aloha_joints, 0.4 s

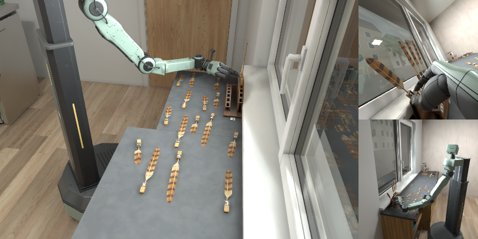R joints 4 30 57 -95 -77 153, 738 -283 860, 64 -72 -26, -58 -68 45, 6, tips 20 36 149, 22 70 151, 8 54 76, -13 51 68. Torso joints 526. Base. Camera -317 -1499 1643, 41 71 -57, 87 -49 1
[0.064, 0.519, 0.987, -1.654, -1.344, 2.677, 0.06, 0.020, 0.036, 0.149, 0.022, 0.070, 0.151, 0.008, 0.054, 0.076, -0.013, 0.051, 0.068, 0.526, 0.000, 0.000, 0.000]

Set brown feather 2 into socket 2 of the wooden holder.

[0.067, 0.309, 1.376, -1.548, -1.271, 2.324, 0.16, 0.020, 0.030, 0.149, 0.020, 0.080, 0.150, 0.008, 0.052, 0.085, -0.013, 0.049, 0.078, 0.526, 0.000, 0.000, 0.000]
